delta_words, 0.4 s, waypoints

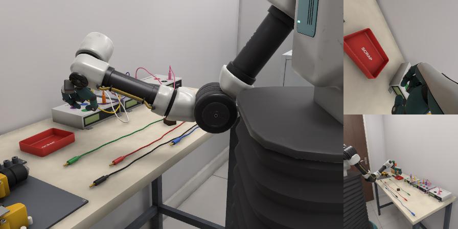R -247 304 914, 17 90 41, -91 -2 42, 10, tips 18 29 106, 18 65 108, 7 43 74, -10 40 66, -22 39 60. Base. Camera 390, 0 33 94, 100 1 0

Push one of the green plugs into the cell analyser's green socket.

R right 2 down 13 near 119 tipnear 26 cw 1 tipleft 13 open 1t500500500i500501500m500500500r500500500l500500500 B500500500
